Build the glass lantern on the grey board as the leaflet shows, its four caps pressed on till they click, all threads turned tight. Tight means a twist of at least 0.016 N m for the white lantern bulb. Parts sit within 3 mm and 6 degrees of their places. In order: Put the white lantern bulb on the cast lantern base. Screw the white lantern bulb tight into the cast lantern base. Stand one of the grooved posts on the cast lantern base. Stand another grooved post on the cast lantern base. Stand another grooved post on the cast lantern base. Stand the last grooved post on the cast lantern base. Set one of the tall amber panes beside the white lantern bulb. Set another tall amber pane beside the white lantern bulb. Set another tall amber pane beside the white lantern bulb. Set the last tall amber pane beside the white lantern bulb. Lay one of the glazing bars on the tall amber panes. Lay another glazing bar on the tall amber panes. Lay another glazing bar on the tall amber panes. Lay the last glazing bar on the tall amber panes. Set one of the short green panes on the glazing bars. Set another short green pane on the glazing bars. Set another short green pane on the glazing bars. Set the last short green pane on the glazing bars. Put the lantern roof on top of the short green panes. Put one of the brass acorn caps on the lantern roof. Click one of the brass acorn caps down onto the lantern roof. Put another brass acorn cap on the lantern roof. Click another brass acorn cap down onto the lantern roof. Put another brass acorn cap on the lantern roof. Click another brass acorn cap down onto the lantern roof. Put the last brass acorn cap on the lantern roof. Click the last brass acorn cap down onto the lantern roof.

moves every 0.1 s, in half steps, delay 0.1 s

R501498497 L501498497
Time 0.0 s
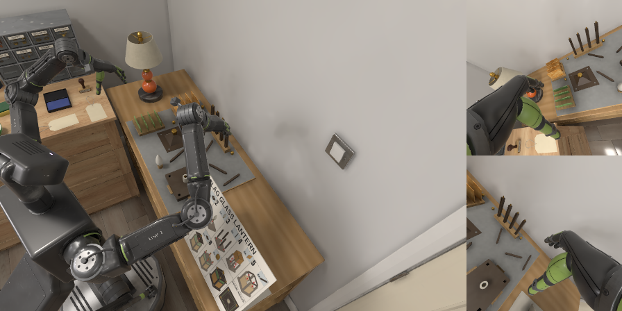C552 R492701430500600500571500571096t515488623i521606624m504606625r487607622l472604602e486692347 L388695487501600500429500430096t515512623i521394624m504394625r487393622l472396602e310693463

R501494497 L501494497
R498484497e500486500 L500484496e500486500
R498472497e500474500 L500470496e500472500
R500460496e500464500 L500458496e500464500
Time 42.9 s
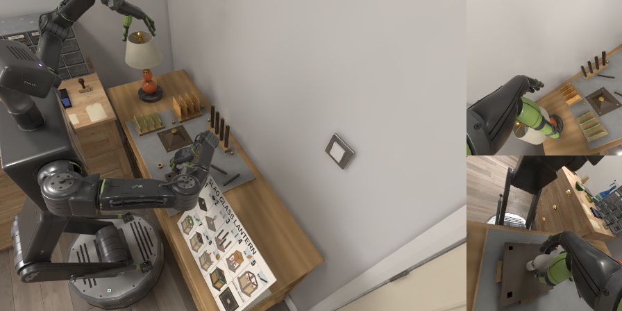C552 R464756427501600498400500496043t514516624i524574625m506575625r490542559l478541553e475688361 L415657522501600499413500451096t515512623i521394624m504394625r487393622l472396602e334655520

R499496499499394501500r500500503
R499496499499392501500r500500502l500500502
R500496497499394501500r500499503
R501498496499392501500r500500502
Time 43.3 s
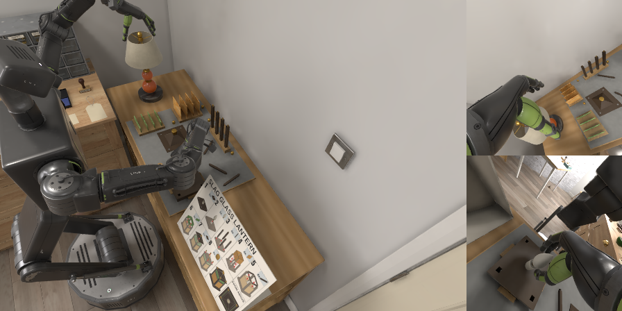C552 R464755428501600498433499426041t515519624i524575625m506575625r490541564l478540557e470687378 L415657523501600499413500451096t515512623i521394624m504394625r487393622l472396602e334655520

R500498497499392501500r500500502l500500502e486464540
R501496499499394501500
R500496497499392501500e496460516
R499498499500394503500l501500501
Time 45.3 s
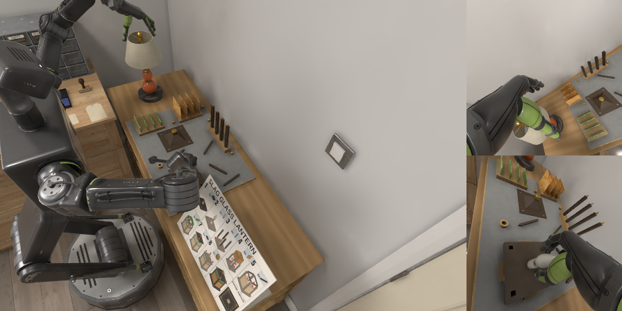C552 R464756427501600497508503600041t515519624i524575625m506575625r490541566l479539560e476661345 L415657522501600499413500451096t515512623i521394624m504394625r487393622l472396602e334655520

R501498499501488501500e499492510
R501500496500496500500
hold
R499498499
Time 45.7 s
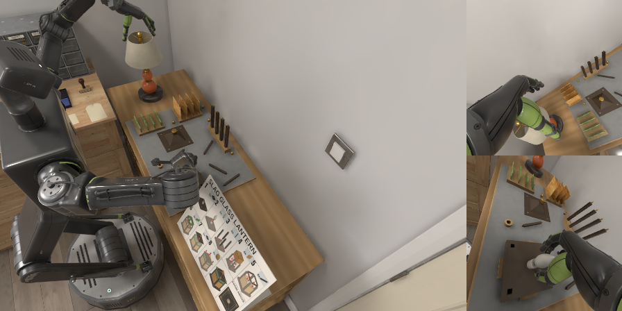C552 R465755427501600498500502600041t515519624i524575625m506575625r490541566l479539560e476659346 L415657522501600499413500451096t515512623i521394624m504394625r487393622l472396602e334655520

Rt500505500i500496500m500496500
hold
Rt500505500i500496500m500495500
Rt500504500i500496500m500495500
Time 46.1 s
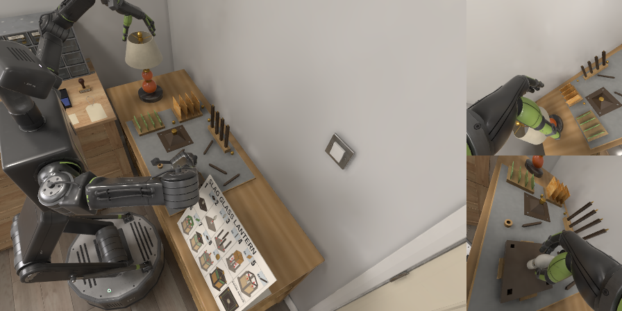C552 R465755428501600498500502600034t515523624i524571625m506571625r490541566l479539560e476659346 L415657522501600499413500451096t515512623i521394624m504394625r487393622l472396602e334655520

Rt500504500i500496500
Rt500499500i500496500m500496500
Ri500496500m501500500
Ri500496501
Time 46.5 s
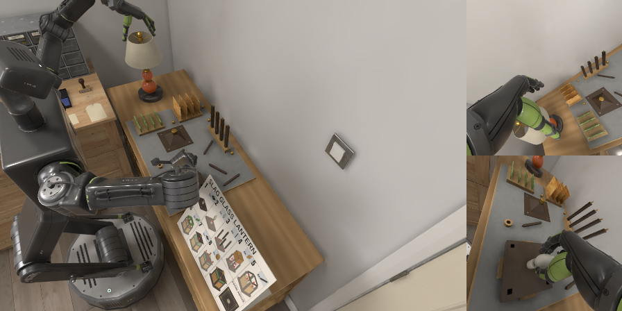C552 R465755428501600498500502600029t515524625i524567625m506568625r490541566l479539560e476659346 L415657522501600499413500451096t515512623i521394624m504394625r487393622l472396602e334655520

Rm500501500
Rt500502500i499500500m499499500
Rt501507499i499499499m499497499r500500499l500500499
Ri499498499r500500497l500500497
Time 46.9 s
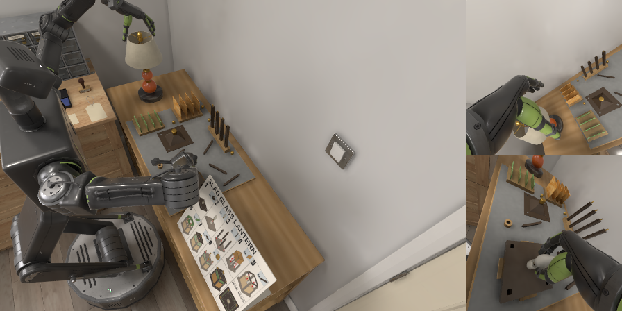C552 R465755428501600498500502600028t515523625i524565626m506568625r490541566l479539560e476659346 L415657522501600499413500451096t515512623i521394624m504394625r487393622l472396602e334655520

Rt500507499i500497499m500497499
Rt500507499i500496499m500496499r500500497
Rt500508498i500495499r500500497l501500498
Rl501501498
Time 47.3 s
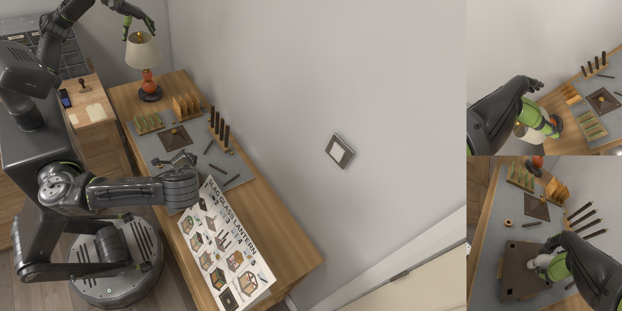C552 R465755428501600498500502600026t515525624i524565625m506567625r490540563l479539557e476659346 L415657522501600499413500451096t515512623i521394624m504394625r487393622l472396602e334655520

Rt500510498i499494499m500494499r500500497l501501498
Rr500500497l500500498
Rl500500498
R499498496500502500500t501511498m500495498r500501497l500500498
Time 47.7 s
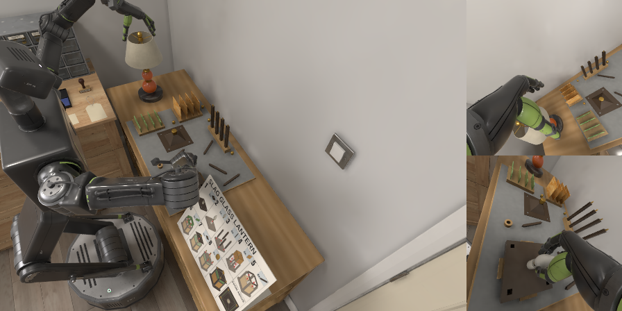C552 R465755428501600498500502600025t515525624i524564626m506566626r490540560l479540554e476659346 L415657522501600499413500451096t515512623i521394624m504394625r487393622l472396602e334655520

R499500496500520500500l500501498
R499500496500544500500
R497500494500574497500i499495498m500494498r499501498l500501499e506576475
R499500496500596497500t501512497i499494498l500501499
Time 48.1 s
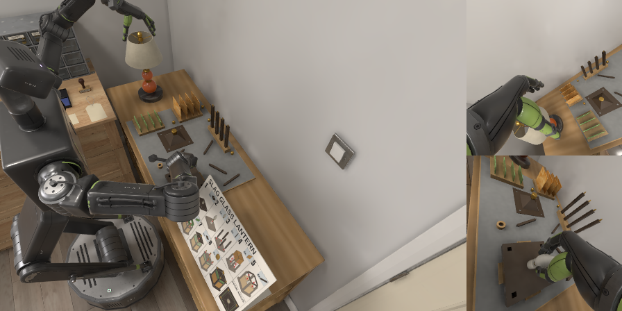C552 R464755428500600497516503599025t515526624i524564626m506567625r491541557l479541552e477666341 L415657523501600499413500451096t515512623i521394624m504394625r487393622l472396602e334655520

R500500497501606496500i499492497m500491497r499501499
R499500496501610496500r500501499
R499500496500608497500
R499500496500606497500
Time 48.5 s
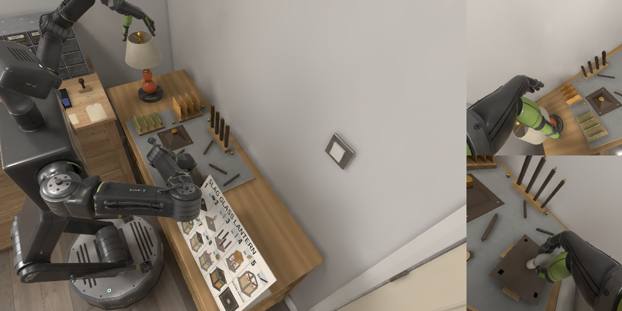C552 R465755428500600498581501559025t515527624i524565625m507568626r490542556l478542551e477680348 L415657522501600499413500451096t515512623i521394624m504394625r487393622l472396602e334655520

R496500496499608496500e483526599
R494500494497608497500e480492602
R496500496500608497500e477474596
R494500494499606496500e474470585
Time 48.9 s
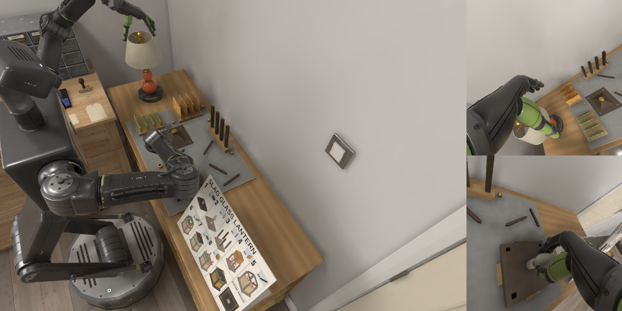C552 R465756428500600499596499471025t516527624i525565625m507567625r490543556l478542551e474685368 L416657522500600499413500451096t515512623i521394624m504394625r487393622l472396602e334655520

R494498494499606499500e474472571
R496498496499608499500e477482554
R494498497499608499500e480492540
R494498497500608497500
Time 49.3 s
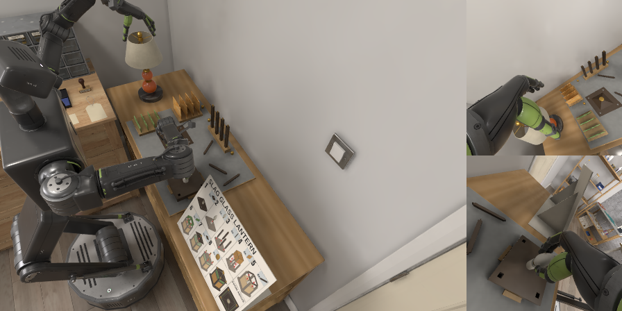C552 R465756428501600498545498411025t517526624i525565625m507567625r490543556l478542551e469679383 L415657523500600499413500451096t515512623i521394624m504394625r487393622l472396602e334655520

R494500497501608499500
R494500497501604499500
R494498497500576500500
R494498497500548500500t498513497i498493499m499494498
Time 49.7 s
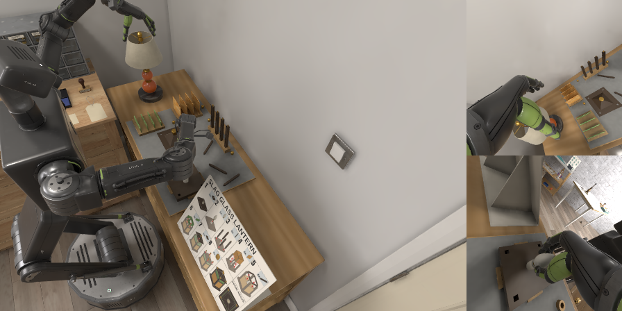C552 R465756427501600498476498403025t517525624i525565625m507566625r490543556l478542551e468683384 L416657522500600499413500451096t515512623i521394624m504394625r487393622l472396602e334655520

R494498500501536501500
R494498500503532500500
R494500500503530500500
R494500500500532500500
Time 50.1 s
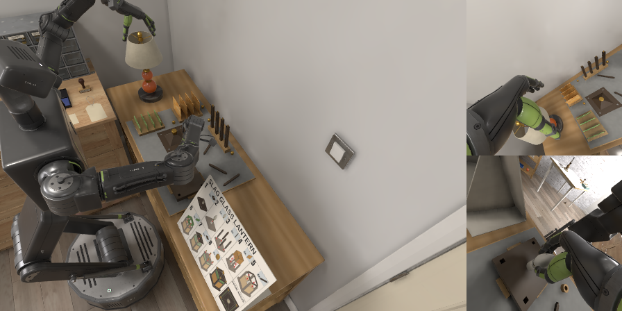C552 R465756427501600498446499416025t516525624i524564626m506565625r490543556l478542551e469685382 L415657522501600499413500451096t515512623i521394624m504394625r487393622l472396602e334655520

R494498500500532500500
R494498500503532500500
R494500500503532500500e507498487
R494500500501532501500
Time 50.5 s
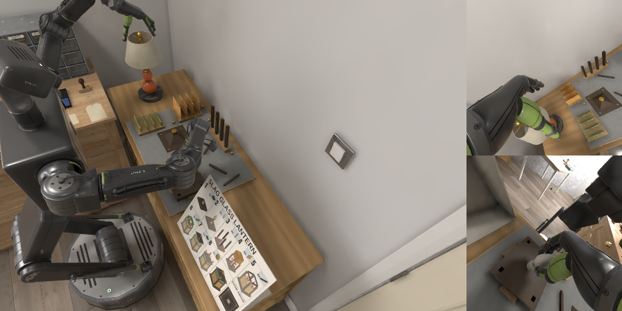C552 R465756427501600497425499434025t516525624i524564626m506565625r490543556l478542551e470687378 L415657522501600499413500451096t515512623i521394624m504394625r487393622l472396602e334655520

R494498500501530501500
R494498500503532500500
R496500501503532500500
R496498501503532500500
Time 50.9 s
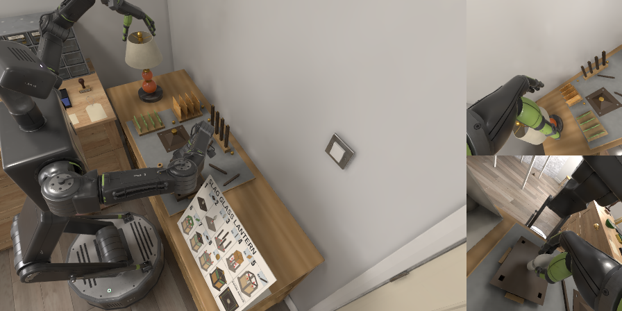C552 R465756427501600497411500454025t515525624i524564626m506565625r490543556l478542551e472686374 L415657522501600499413500451096t515512623i521394624m504394625r487393622l472396602e334655520

R496498501501532499500
R496500501501532499500
R496498501503532500500
R496498501503530500500
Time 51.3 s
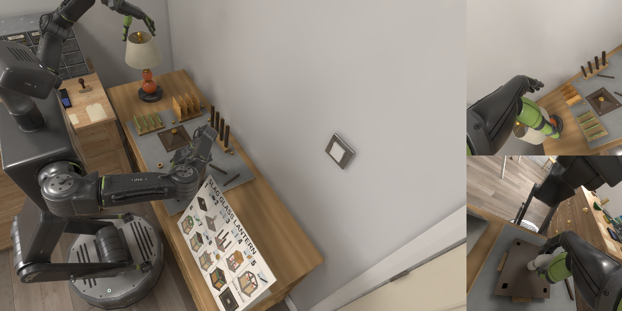C552 R465756427501600497403501476025t512525624i524563626m506565625r490543556l478542551e474687369 L415657522501600499413500451096t515512623i521394624m504394625r487393622l472396602e334655520

R499498499500496500500
Rt506514497i499496499m500494498
hold
hold
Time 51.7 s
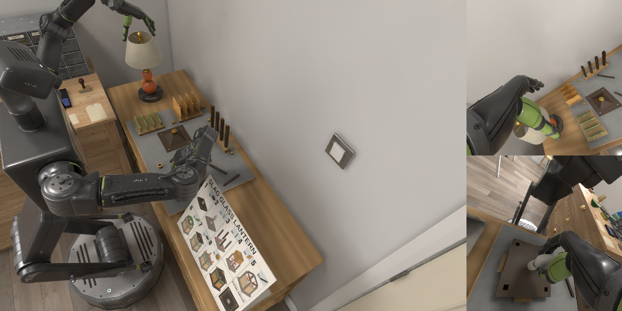C552 R465756427501600497403500477025t512525624i524563626m506565625r490543556l478542551e474687368 L415657523501600499413500451096t515512623i521394624m504394625r487393622l472396602e334655520

hold
Rt504512497m500495498
Rt501504499i500498499m500498499
Rt500499500i500501500m500501500
Rt500497500i500503500m500503500
Rt500495500i500505500m500505500
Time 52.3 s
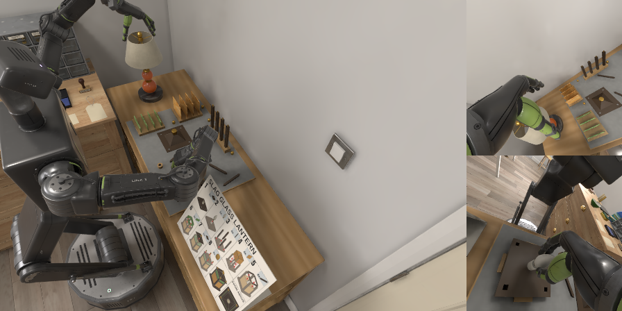C552 R465756427501600497403500477026t512524624i524563625m506566625r490543556l478542551e474687368 L415657522501600499413500451096t515512623i521394624m504394625r487393622l472396602e334655520

Rt502492500i500512500m500508500r500498503l500500502
Rt502496500i500510500r500498506l501498505
Rt502499500i500506500r500499505l500498503
Rt501502500r500500503l501498505
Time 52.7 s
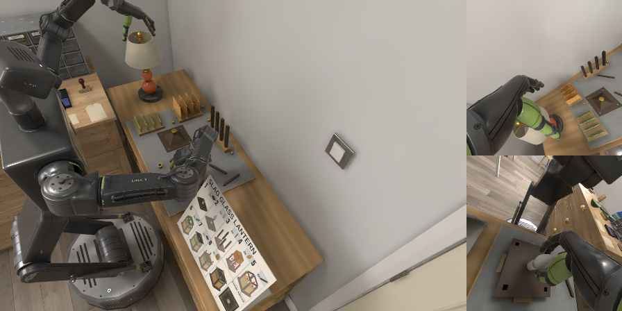C552 R465756427501600497403500477042t513517624i524574626m506574625r490541558l478541553e474687368 L415657522501600499413500451096t515512623i521394624m504394625r487393622l472396602e334655520

Rr500500502l500499504
Rt501501500i500499500r500500502
Rr500500502
Rr500500502l500500501
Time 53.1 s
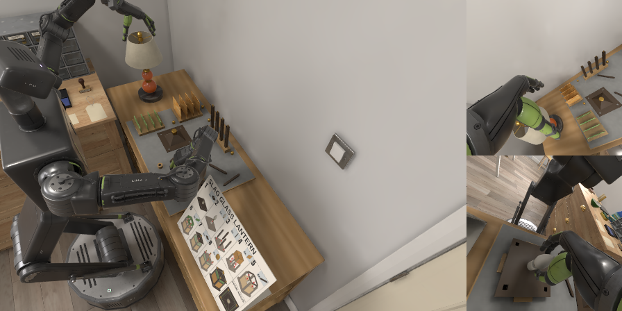C552 R465756427501600497403500477041t515519624i524575626m506575625r490541563l478539558e474687368 L415657522501600499413500451096t515512623i521394624m504394625r487393622l472396602e334655520

Rr500500502
Rr500500502 Li499500500m500505500r500501500
Li497500500m500529496r500518501l500505503
Li496500500m501553477r500547490l503533506
Li495500500m502553460r502563461l507560489
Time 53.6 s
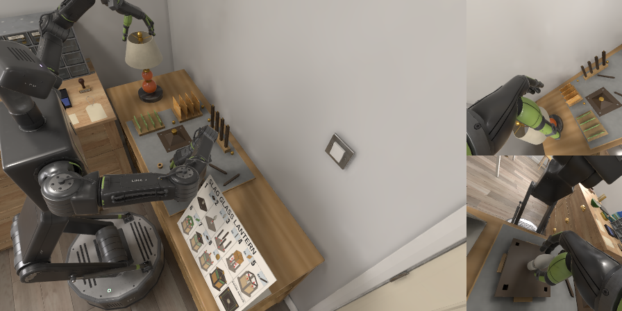C552 R465756427501600497403500477041t515519624i524575626m506575625r490541565l478539559e474687368 L415657522501600499413500451094t515512623i519394624m504412624r487404623l472399604e334655520

Lm502532455r503545449l507558460
Lr502519457l502530455
Lm500501489l501505469
Lm500500497r500500494l501499491
